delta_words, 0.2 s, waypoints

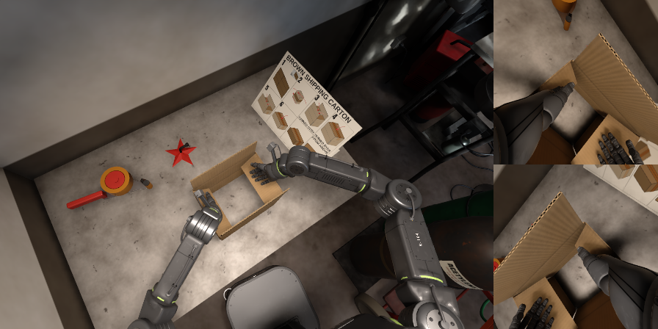R 74 841 250, -82 37 -44, 14 87 47, 22, tips 46 87 62, 22 117 86, 3 126 89, -14 119 84, -33 103 72. L 7 842 202, 68 37 64, 50 -87 -2, 23, tips 47 -87 63, 23 -120 81, 5 -126 86, -15 -121 82, -33 -103 71. Base. Camera 1821, 8 94 34, 100 -8 0

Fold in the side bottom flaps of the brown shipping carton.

R right 9 down 15 away 8 tipaway 2 cw 1 tipright 3 open 2i500503496m501502497r499504496 L left 12 down 16 near 6 tipnear 2 ccw 1 tipleft 2 open 2t500500500i500500500m497496494r499500499 B500500500
